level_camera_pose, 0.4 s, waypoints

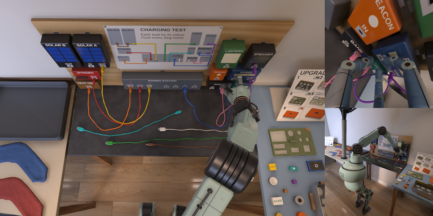R 343 940 477, 9 55 83, 89 -42 18, 28, tips 0 -22 147, 19 11 147, -19 11 147. Base. Camera 1877, 1 94 35, 100 -1 0
R586735369509555583589458518028t500500500i500500500m500500500 B500500500

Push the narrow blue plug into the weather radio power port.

R586735368509555583589458518028t500501500
